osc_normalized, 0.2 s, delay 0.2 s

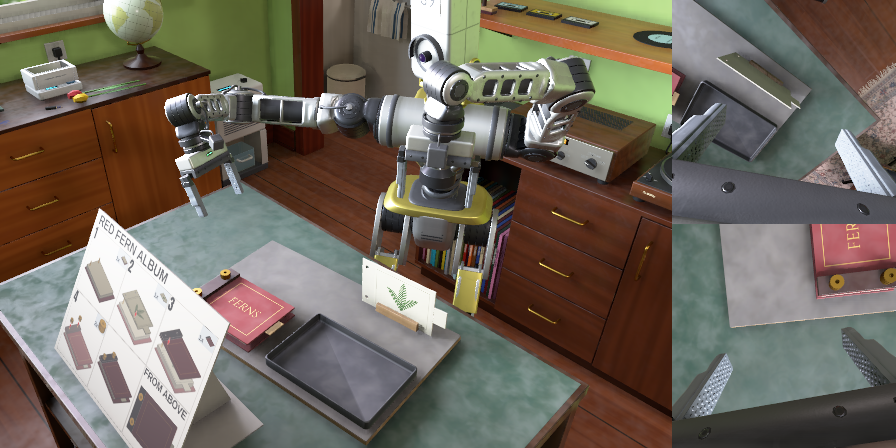R 374 -440 1006, 13 37 -92, 96 -28 2, 110. L 464 35 1152, 0 0 -100, 0 100 0, 110. Base. Camera 1416 117 1718, -80 -22 -56, -27 96 1

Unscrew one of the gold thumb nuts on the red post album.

[0.130, 0.075, -0.087, -0.049, 0.133, -0.178, -1.00, 0.000, 0.000, 0.000, 0.000, 0.000, 0.000, -1.00, 0.000, 0.000, 0.000]
